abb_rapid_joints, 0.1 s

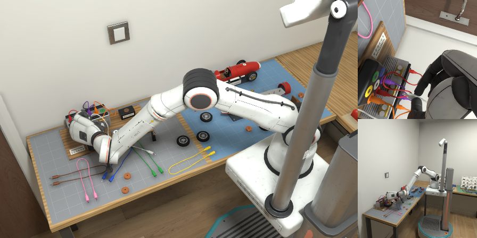R joints -57 58 80 90 -65 -97, 665 498 128, 75 -54 -37, 60 80 5, 0, tips 24 52 154, 26 78 157, 9 63 94, -14 59 84, -30 58 76. Torso joints 579. Base. Camera -434 764 1269, 58 -36 -73, -54 -84 -1
MoveAbsJ [-57.2,58.0,80.5,90.3,-64.5,-97.4], vmax, fine, tool0;
g_MoveTo 0.0;
Set_thumb [24.2,51.5,154.4];
Set_index [26.4,78.0,156.8];
Set_middle [9.1,63.0,94.5];
Set_ring [-13.8,59.3,84.1];
Set_little [-30.3,57.6,76.4];
Set_torso [579.2];
Set_base [0.0,0.0,0.0];

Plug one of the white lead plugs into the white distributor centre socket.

MoveAbsJ [-57.7,61.6,77.3,92.0,-66.0,-101.5], vmax, fine, tool0;
g_MoveTo 0.5;
Set_thumb [25.4,54.8,153.1];
Set_index [27.2,74.0,154.7];
Set_middle [9.1,63.1,94.3];
Set_ring [-14.0,59.1,84.2];
Set_little [-29.8,57.5,76.6];
Set_base [0.0,0.1,0.0];
